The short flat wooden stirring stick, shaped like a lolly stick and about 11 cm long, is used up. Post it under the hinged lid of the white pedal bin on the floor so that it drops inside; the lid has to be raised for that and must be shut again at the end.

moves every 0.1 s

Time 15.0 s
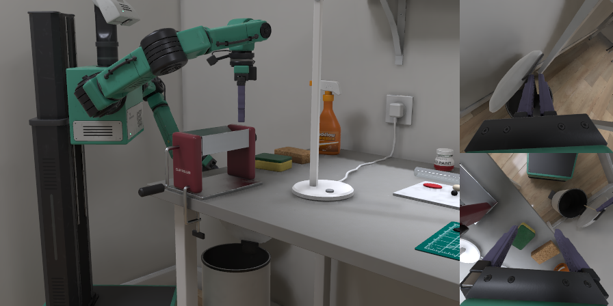C511 R512546614500600500502500600080e466499559 L508619702576564486512465407008e425533751

L514491530499497501500
R499500499 L512493525500498501500
L508495518500498501500
L505496512
L503498506
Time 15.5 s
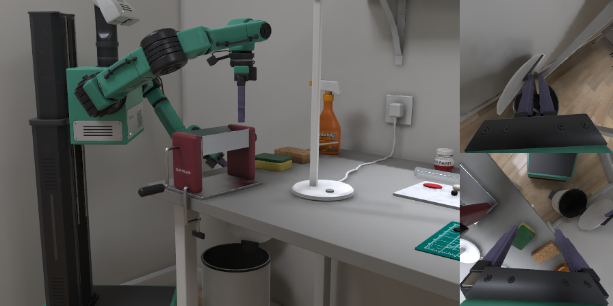C511 R512546614500600500502500600080e466499559 L514616714575565488516465408008e422530751

L501499502500500500500
hold
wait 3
L499500498
hold
L499499499
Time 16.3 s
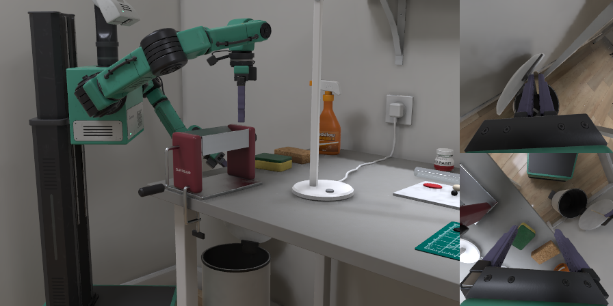C511 R512546614500600500502500600080e466499559 L514616714575565488516464408008e422530751

hold
hold
L495505489500501500500
L492513478501502500500
L494525471504506499500
L498536468507511499500
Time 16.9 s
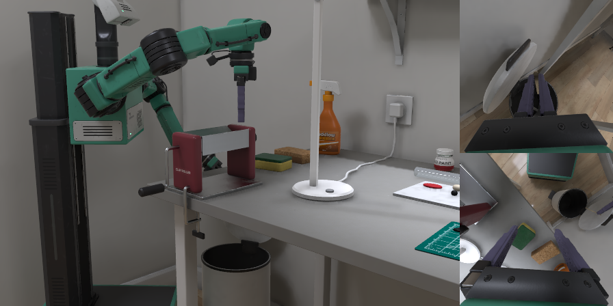C511 R512546614500600500502500600080e466499559 L512624705574565485510468406008e427534750

L500544469509513500500e533531488
L500547473510513500500
L496548480510510499500
L489551486510506499500
L486551490510504499500
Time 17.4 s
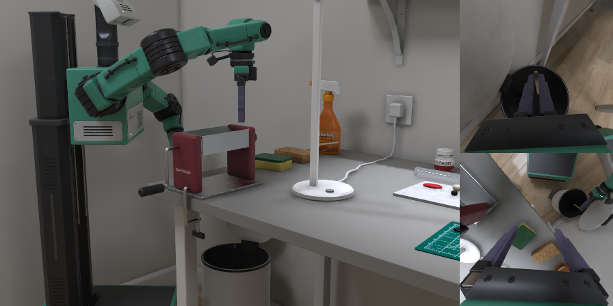C511 R512546614500600500502500600080e466499559 L510651693572567484491486401008e441552742

L485550492510502499500
L485546493510502499500
L487541494509502500500e507528473
L490531495507501500500
L493522496505500500516
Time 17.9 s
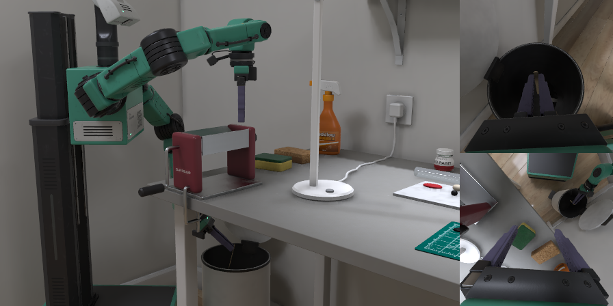C511 R512546614500600500502500600080e466499559 L504673689573568492488501401008e446568728

L495512499
L498503500501500500500
R499499500
L500497501500500500508
L501488504500501497500
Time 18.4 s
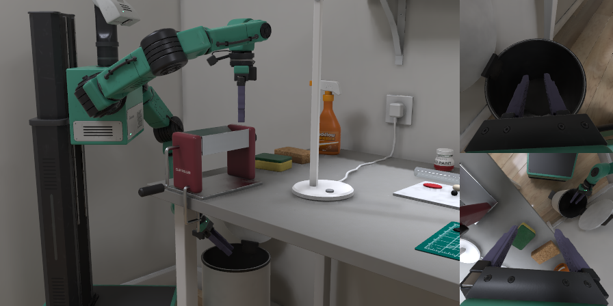C511 R512546614500600500502500600080e466499559 L503674690573568493488502401032e445571726

L501476508499502494515
L502464512499503490500
L504455515499504487511
L504451515499504487500
L504449514499505487500
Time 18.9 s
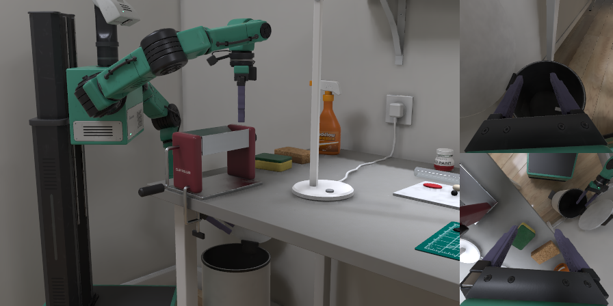C511 R512546614500600500502500600080e466499559 L504653697584553487482504402058e442560737

L504448512501506487500
L503448510502507487500e490471518
L503448508503508488500
L503448507504508489503
L504448507505508488500
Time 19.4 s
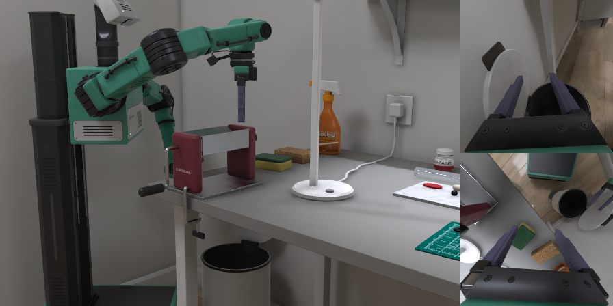C511 R512546614500600500502500600080e466499559 L506625702591536478471515405060e434544747

L504448508505508488500
L507452512504507490500
L511457517503506491500
L516469524502504494500
L519482527
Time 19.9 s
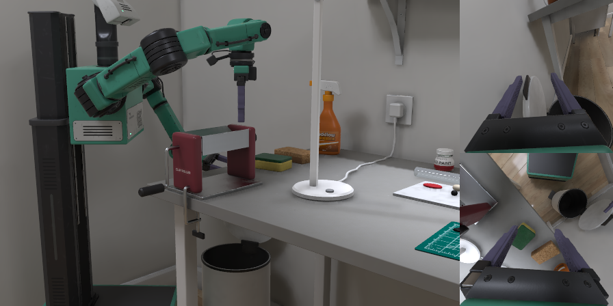C511 R512546614500600500502500600080e466499559 L512605712593524471465526410061e423531751

L517490524
L512494518
L506496509
hold
hold
hold
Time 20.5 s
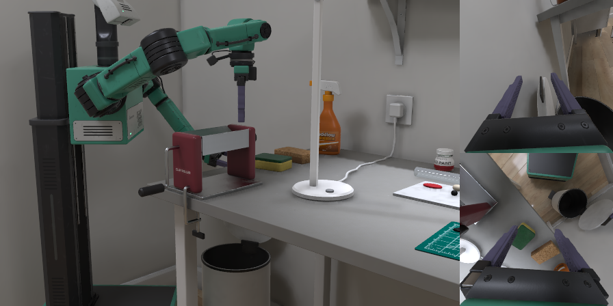C511 R512546614500600500502500600080e466499559 L516602718593524471465525410061e422530751

L499506500
L499513500
L500520500
L500524500
L499521500
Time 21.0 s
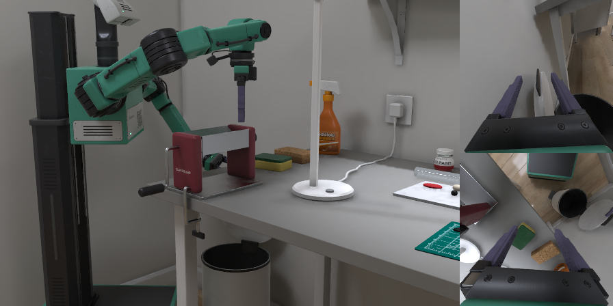C511 R512546614500600500502500600080e466499559 L517611718593524471465525410061e427535750

L499513499501500500500
L496507492504500499500
L491505483508501499500
L485508472512502499500
L482511462515503499500
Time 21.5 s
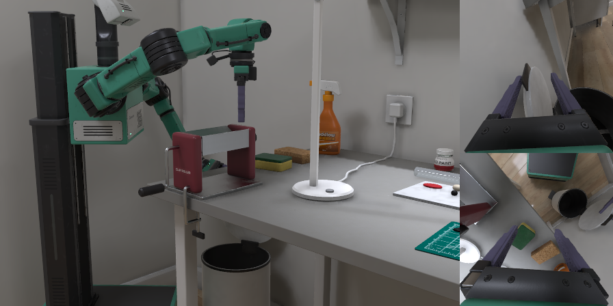C511 R512546614500600500502500600080e466499559 L513616711592526472464536414061e430538749

L480516457515503499500
L479519457514503499500e515522491
L479522458513503499500e518525488
L481526459513503499500
L482531461513503499500
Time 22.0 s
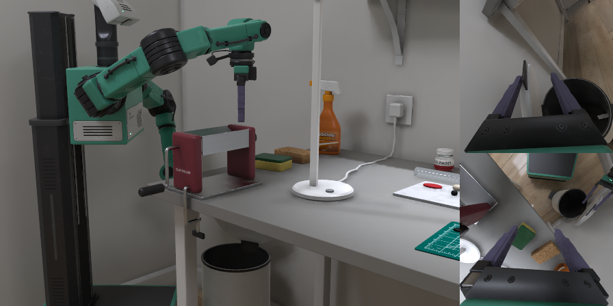C511 R512546614500600500502500600080e466499559 L503628689592531474461557428061e437550744

L484534463513503500500
L486538467513504500500
L487541470513504500500
L488543474513504500500
L489544478512503501500
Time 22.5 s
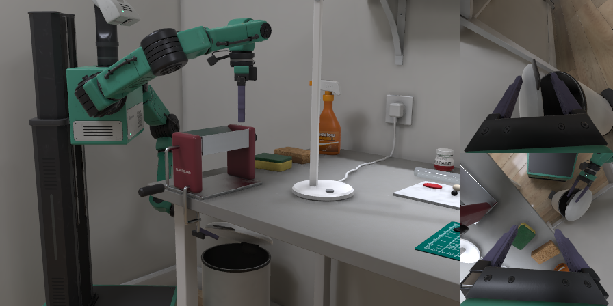C511 R512546614500600500502500600080e466499559 L496649671591535477458573447061e441570728

L492541483511503501500
L494537488510503501500
L496531492508502501500
L497525495506502501500
L499518497505502501500
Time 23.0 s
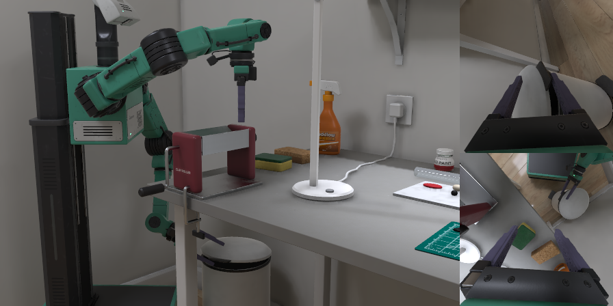C511 R512546614500600500502500600080e466499559 L493667665589539478455580461061e439582713

L499513499
L499508500502500501500
L500506500
L500505500501500500500
L500504500501501500500
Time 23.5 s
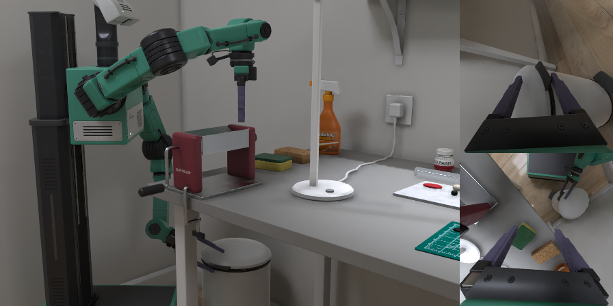C511 R512546614500600500502500600080e466499559 L493673664589541479454582465061e438584708

L500504500
L500503500501500500500
L499504499502500500500
L498504499
L493502493
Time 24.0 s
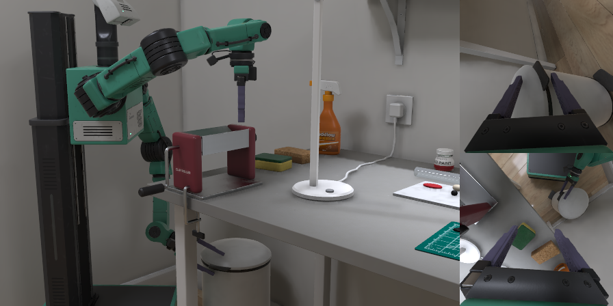C511 R512546614500600500502500600080e466499559 L493676664589541479454583468061e437585705

L487499487
L480494483
L475488482e497500503
L473480485
L475476490
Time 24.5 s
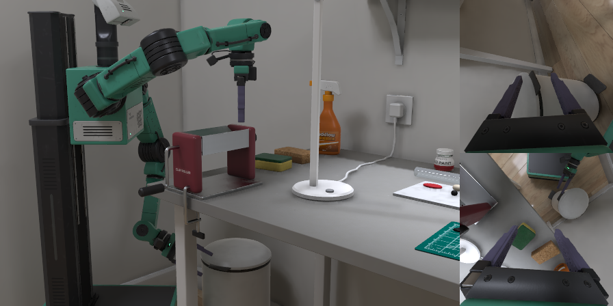C511 R512546614500600500502500600080e466499559 L482671656588542479454582468061e435585706

L481479493
L488485496
L494492498
hold
hold
hold
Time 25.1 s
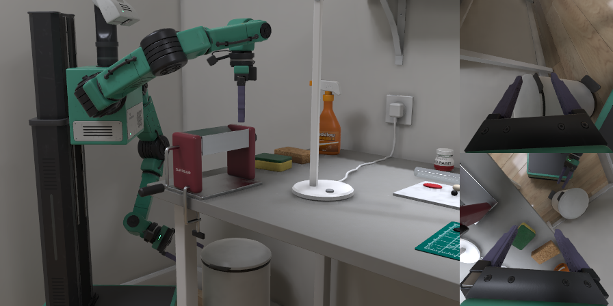C511 R512546614500600500502500600080e466499559 L476665654589541479454583468061e434584710

hold
hold
L500499501
hold
hold
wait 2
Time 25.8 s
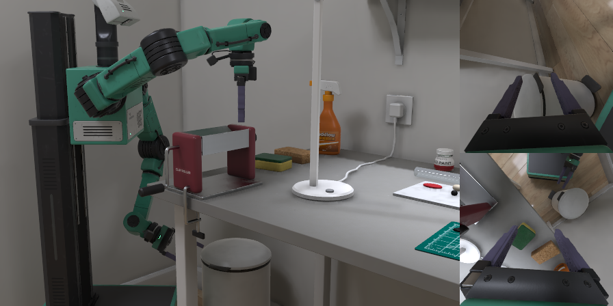C511 R512546614500600500502500600080e466499559 L476665654589541479454583468061e434584711

hold
hold
hold
hold
hold
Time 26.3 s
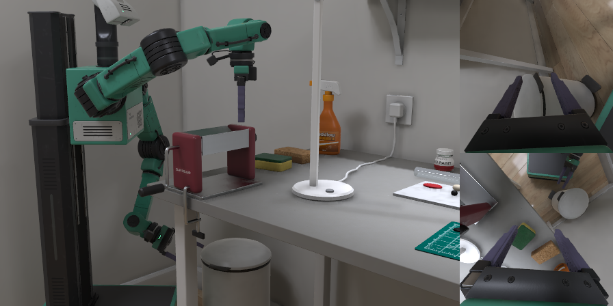C511 R512546614500600500502500600080e466499559 L476665654589541479454583468061e434584710

done
